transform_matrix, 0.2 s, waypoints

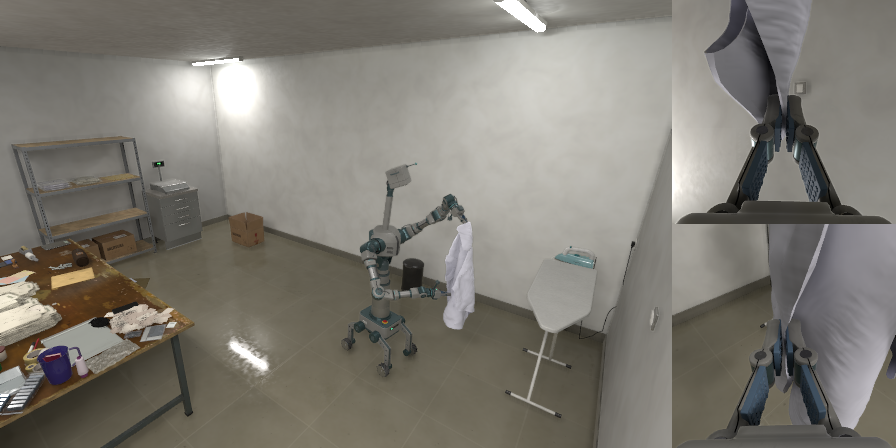R 584 74 839, 52 84 -17, 85 -53 0, 2. L 648 75 1405, 80 -20 -57, 25 97 2, 2. Base. Camera 1698 -2050 2205, -70 63 -34, 67 74 0
right matrix: 0.086 0.850 0.519 0.584 0.142 -0.526 0.839 0.074 0.986 0.002 -0.166 0.839; gripper: 0.002
left matrix: -0.551 0.248 0.797 0.648 0.154 0.969 -0.195 0.075 -0.820 0.015 -0.571 1.405; gripper: 0.002
base: 0.000 0.000 0.000

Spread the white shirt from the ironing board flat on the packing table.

right matrix: 0.086 0.851 0.519 0.584 0.141 -0.526 0.839 0.074 0.986 0.001 -0.166 0.839
left matrix: -0.550 0.249 0.797 0.648 0.155 0.968 -0.196 0.075 -0.821 0.016 -0.571 1.405
